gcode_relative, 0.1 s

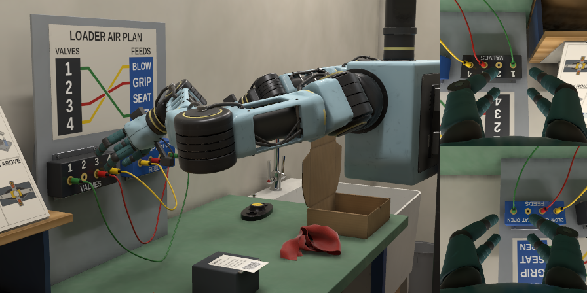R 616 -126 1216, 82 9 -57, -11 99 0, 45, tips 19 -31 131, 19 30 131, -19 31 131, -19 -30 131. L 573 285 1215, 81 9 -57, -10 99 1, 45, tips 19 31 131, 19 -31 131, -19 -31 131, -19 31 131. Base. Camera -412 1306 1444, 56 -81 -15, -82 -57 0

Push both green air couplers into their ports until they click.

M2
